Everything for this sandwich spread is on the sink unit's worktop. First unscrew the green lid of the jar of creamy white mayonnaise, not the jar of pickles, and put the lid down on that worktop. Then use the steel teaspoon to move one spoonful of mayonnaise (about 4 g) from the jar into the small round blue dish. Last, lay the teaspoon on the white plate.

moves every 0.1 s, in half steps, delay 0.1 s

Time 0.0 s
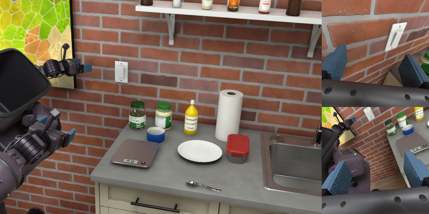C523 R419631524523507597593528476094e362654410 L407633708573507568568504427094e297669664

hold
R504500495 L504502495499506502500
R510502490503504500500 L509504489496516505500
R515504484503506500500 L512508484498526506500
R516504482503506500500 L516508479498534506500
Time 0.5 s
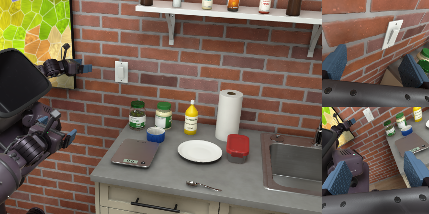C523 R421631522525506597592528474094e362655410 L408633706578510562562504422094e296669663

R520504480503506500500 L517508478499538502500
R524504478504508498500 L516508477500538500500
R527504475506508499500 L516508477502538497500
R527504475506508499500 L516506477505536494500
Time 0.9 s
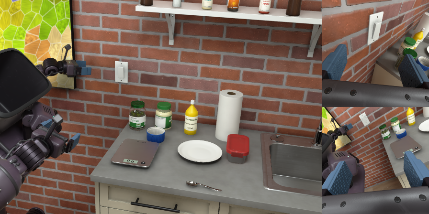C523 R425632518530503595591528471094e361658409 L412635702591511540539504408094e297675665

R525504474506508499500 L517506475506536489500
R525506474506508499500 L516504477507536488500
R525506474506508499500 L517506475508534486500
R527506475506508499500 L519510472509532485500
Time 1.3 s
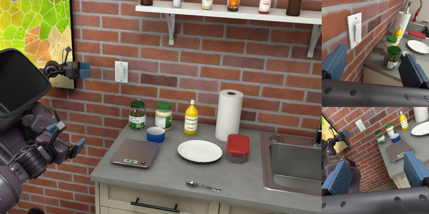C523 R431633513535499594590530467094e360661408 L415636697599502515515507401094e304691674

R528506474508508499500 L522514469512532484500
R527508475508506499500 L526518467515532484500
R526512477507506501500 L533522465517530485500
R524516478509506502500 L538528458518530486500
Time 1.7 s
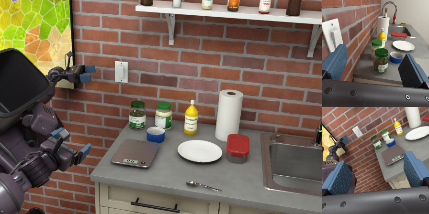C523 R436634507539494592588531464094e359664407 L420639690599491492493516402094e317708682

R523518480510504503500 L541532454521530489500
R522522484510502503500 L548540451523528493500
R519526489510500503500 L554546451525528497500
R513528493509498505500 L555550449526528502500
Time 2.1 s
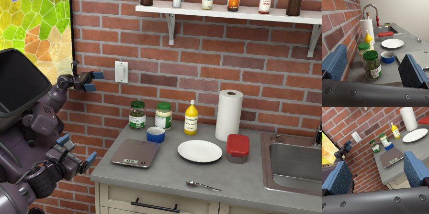C523 R441639504542488590587535464094e359668407 L429647681594487470475532409094e333722688

R510530497511496506500e503514500 L556554447525528504500
R505532504508494506500e504512501 L555554449524528506500
R504530505508494506500 L555554449524528506500
R504526505508496506500 L557554450524530506500
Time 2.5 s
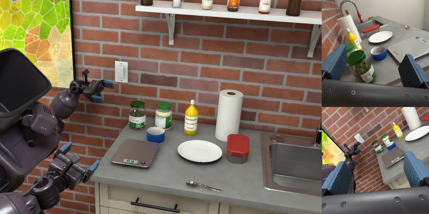C523 R443645503539484591586541470094e360671407 L441658670586497449456546423094e346727692

R502524504506496505500 L555554449520532503500
R502522504505496504500 L554552451517532501500
R502518504505496504500 L546546457512528497500
R500514503505496504500 L537536465510522497500
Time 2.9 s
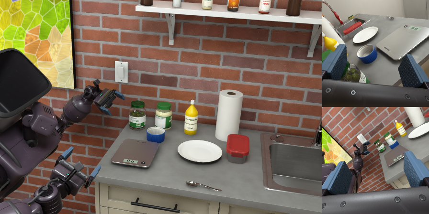C523 R444650504537481591585545474094e362675406 L453669659573507431440555442094e359730696

R499510502 L523522480504514498500
L509508492503506500500
hold
hold
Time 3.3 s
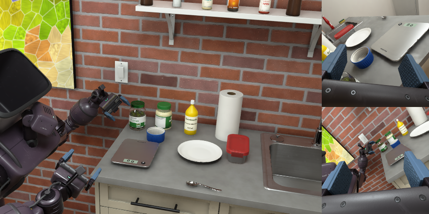C523 R444651505536480591585547476094e362677406 L457673656566508426436558449094e366732696

hold
R500492500 L499494502498500499500
R494476501500500497500e499498502 L496478502e508492499
R490456503e499490504 L493458502500500497500e510478500
R489440501501500496500e497476508 L492442501501500496500e512464504
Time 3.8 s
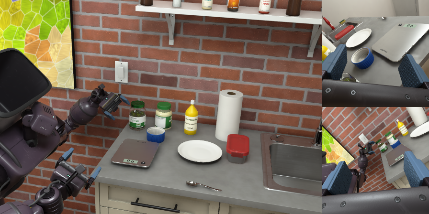C523 R444649505536480591585546476094e362677406 L457671656566507426436558449094e366731696

R492436501500500497500e497464508 L494438501500500497500e513454510
R500448500e497466508 L502448501e508456509
R500458500e495470509 L502458501e504460505
R500460500e495472509 L499460502e500460503
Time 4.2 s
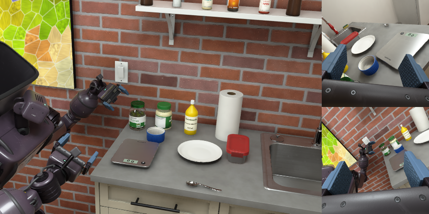C523 R442636505536479591587544476094e362670408 L456658656566506425438559449094e369722698

R503462500e496472512 L500460500e500458503
R506464499e497474513 L503462500e499456504
R506470499500500503500e499482514 L504466498500500503500e499456504
R510482497501500506500e498492516 L507478498502500504500e494462501
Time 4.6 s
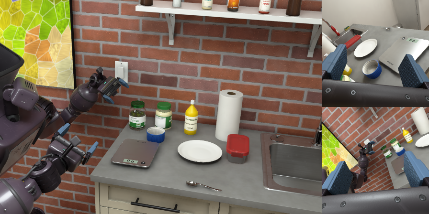C523 R442628505536479591587544476094e361665410 L456650656566506426438559449094e369714698

R512498497e499506514 L510496497502500504500e493476499
R508506499e502510507 L506506499500500503500
R506508499e502508501
hold
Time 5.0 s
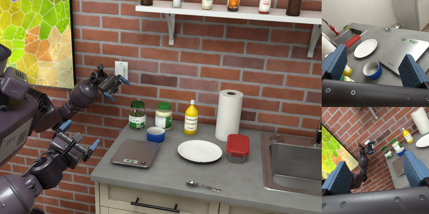C523 R444627505536480591585546476094e361665413 L457648656566508425436558450094e368709698

hold
R501500516498502499500 L529498489509506507500
R512510530497502498500 L567504479519512515500
R518512545494500495500 L591504472524516518500
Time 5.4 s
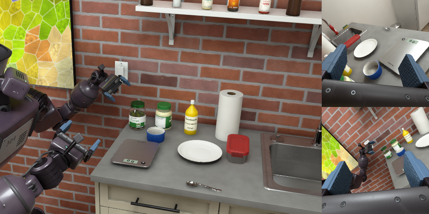C523 R444627505537480591585546476094e362665413 L459648655565511425434558452094e370707700

R516514551493500492500 L595504470525520520500
R517514556492500491500 L596502468524522521500
R520518556492500494500 L599506468524522521500
R520516556492500494500 L596504471524522518500
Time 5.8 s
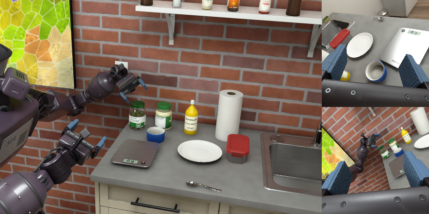C523 R447630516536482592587541473094e371665416 L479649649551533420421554472094e390688706

R517516556493500492500 L591502474522524517500
R517516554492500491500 L582504483525524514500
R518518552492500494500 L574506489527522511500
R517516554492500494500 L564504499528522507500
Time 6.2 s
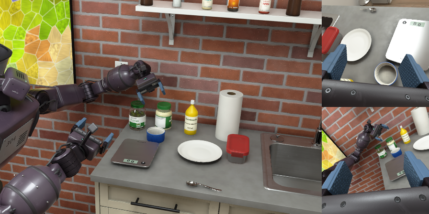C523 R452634528535485592589535472094e382663419 L497651644532552421411545494094e410668704

R517516556492500494500 L555504507529522502500
R520518559492500491500 L546508516530522501500e557452466
R521518557492500491500 L537510521532522497500e546458470
R519516558493500492500 L528508529532522495500e535468474
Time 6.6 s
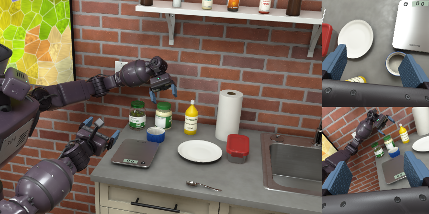C523 R455637540534489593591528470094e393660425 L509652646517568429410541517094e425658697

R517516556492500494500 L520508533532520492500e527476478
R517518559491498493500 L510508539532520492500
R519518558492498491500 L504508541533520490500
R520520556493500492500 L501512544533520490500
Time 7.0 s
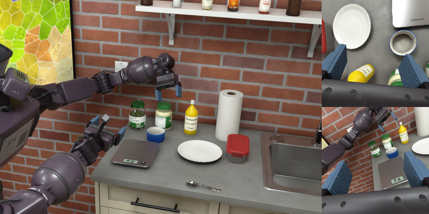C523 R459641552533492594593521469094e404655432 L513654653511583444416538540094e431652692

R520518556492500494500 L497512546531520489500
R519516558492500494500 L493508548531520489500
R517516559492498491500 L490508548531520489500
R519518558492498491500 L493510548532520492500
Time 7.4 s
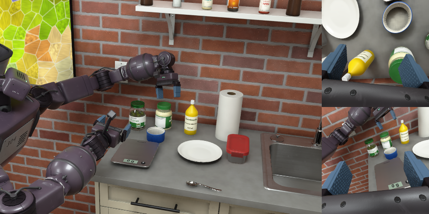C523 R463645564533495594594514468094e414652441 L512656663510593464426531560094e430648693

R521520557492498494500 L493510548532520492500
R520518559492500494500 L492508549532522495500
R519516558493500492500 L489506550532522495500
R517516554493500492500 L490512548531522499500
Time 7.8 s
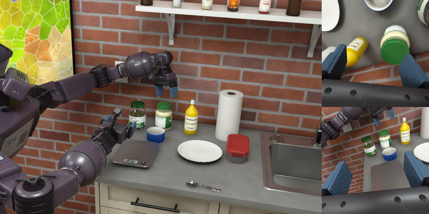C523 R467649576531498595595508469094e422649451 L510658673511598484438519576094e427644696

R516518548495498494500 L490522548530522503500
R515512539495498494500 L493530535520516510500
R511510531495500496500 L495536516505508516500
R506504518497500498500 L498528503496502515500
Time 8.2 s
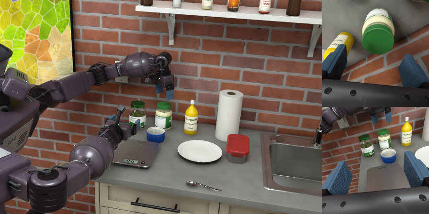C523 R471652586530500595595501470094e428648461 L508662683507600503450501587094e425643697

hold
R500500500 L498500499
hold
L500502500
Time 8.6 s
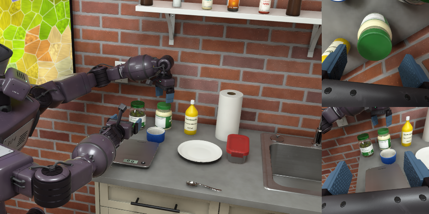C523 R471653589530501595595500470094e429647463 L508666683500600501451500587094e426644696

L503518500
L506540499
L504550501
L502548501
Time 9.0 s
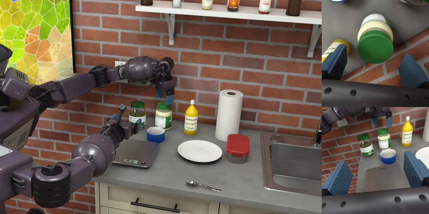C523 R471653589530501595595500470094e429647463 L508669683500600501451500587094e426646696

L500528500
L500510500
L500502500
R500500500 L500502500500500500460
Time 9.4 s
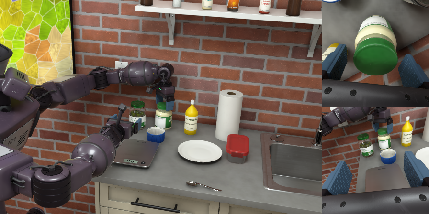C523 R471653589530501595595500470094e429647463 L509676683500600501451500587094e425648697

L500500500502500501460
L500498500500500500460
hold
hold
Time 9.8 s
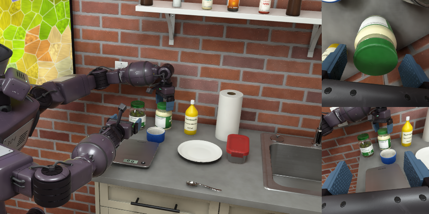C523 R471653589530501595595500470094e429647463 L509676683500600501451499587094e425648697

L500500500500500500460
L500500500502500501490
L500500500500500500490
L500500500500500500490
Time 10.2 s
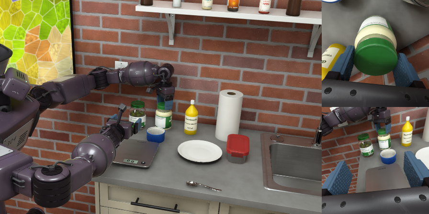C523 R471653589530501595595500470094e429647463 L509676683500600501451499587069e425648697

hold
hold
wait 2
L500478497
L499454494
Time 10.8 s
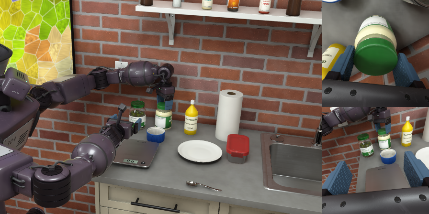C523 R471653589530501595595500470094e429647463 L509676683500600501451499587069e425648697

L497432490
L494426485500504500500e506468492
L487436472500512500500e501468496
L482448455500520500500e496470499
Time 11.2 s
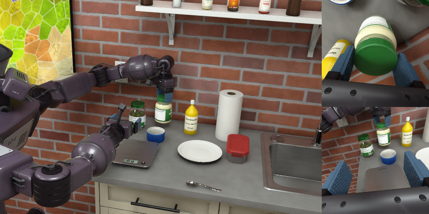C523 R471652589530501595595500470094e430647463 L508664681500600501452499588069e427644696

L472462438500528500500e494474501
L467474431500534500500e493482502
L465484427500538500500
L467488429500538500500
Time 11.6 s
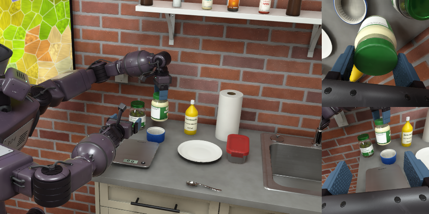C523 R471652589530501595595500470094e429647463 L502658668500600501472499596069e426638696

L465488427500538500500
L464488426500538500500e504486495
L465492425499538502500e505486494
L465494425499536502500
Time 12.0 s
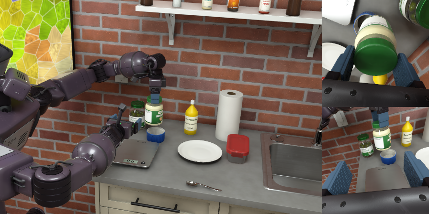C523 R471652589530501595595500470094e430647463 L496656652500600501499499600069e426637695

L466496423500536500500
L465496425500538500500
L466496423500538500500e522498482
L466498423500536500500e520492480
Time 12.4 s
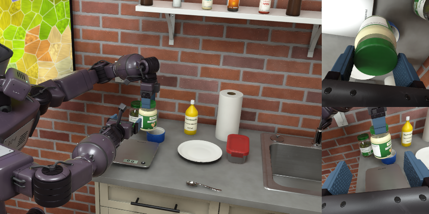C523 R472653589530501595595500470094e430647463 L489656636500600501526499597069e429638693

L466498423500536500500
L463498423500538500500e529500472
L467500426500536500500e529496472
L468500430500534500500e530496468
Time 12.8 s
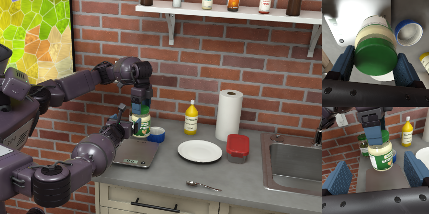C523 R471653589530501595595500470094e429647463 L482657620500600501551499586069e435637688

L474498442499528502500e527504472
L478496457500520500500e521506476
L490496477500510500500e513504487
L497496490e505498494
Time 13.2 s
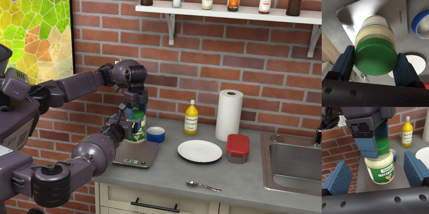C523 R471652589530501595595500470094e429647463 L478658609500600501566499576069e440638682

hold
hold
hold
hold
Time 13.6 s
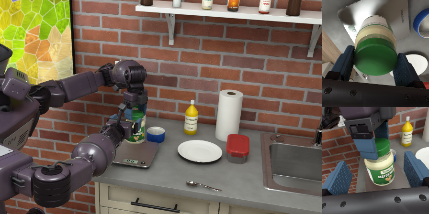C523 R471652589530501595595500470094e429647463 L478658609500600501566499575069e441638682

hold
hold
R499502502
R502524507
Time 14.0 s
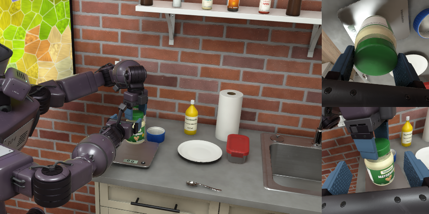C523 R471653589530501595595500470094e429647463 L478658609500600501566499575069e441638682

R506550518
R511564529
R512558540
R514542547
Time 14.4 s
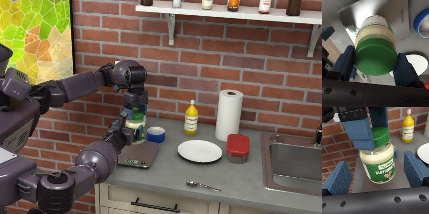C523 R473663593530501595595500470094e431655466 L478658609500600501566499575069e441638682

R515526552
R516512551498502499500
R516508548
R514502544
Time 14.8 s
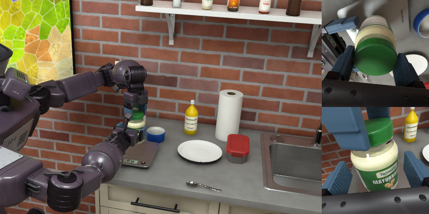C523 R477668604531502595595499469094e434661477 L478658609500600501566499575069e441638682

R512504540
R507502523
R501500508
hold
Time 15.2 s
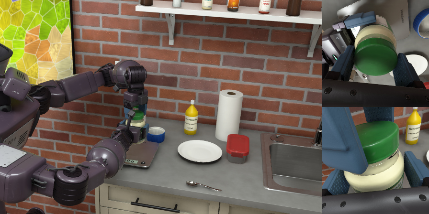C523 R479669611531502595595499469094e436662485 L478658609500600501566499575069e441638682

R498498499500500500460
R500500500500500500460
R501500498500500500460
R500500500500500500460
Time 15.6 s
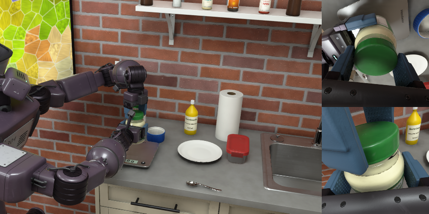C523 R479668611531502595595499469084e436662485 L478658609500600501566499575069e441638682

R498500499500500500490 L498494499500502500500
R500500500500500500490
R500500500500500500490
hold
L497494500
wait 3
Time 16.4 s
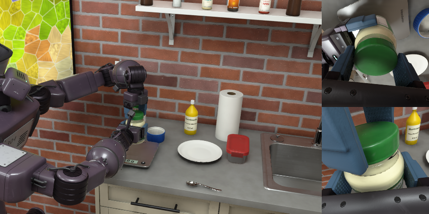C523 R479668611531502595595499469083e436662485 L478658609500600501566499575069e441638682

hold
L498494499500484500500
L498494499500466500500e496484502
L500494500500442500500e493472502
L502494501500420500500
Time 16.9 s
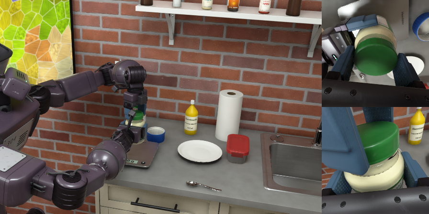C523 R478669610526502596597499474083e435666485 L478658608500600501558499582069e441637682

L499492502500400500500
L500494500500390500500
L498494499498388499500
L498494499497390500500e495488504
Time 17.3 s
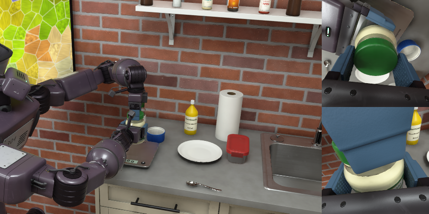C523 R479668610530502595595499470083e436663485 L478658609501600501492499600069e440634682

L497494498497392500500
L497494498497392500500
L497494498497392500500
L498494499497392500500e497488500
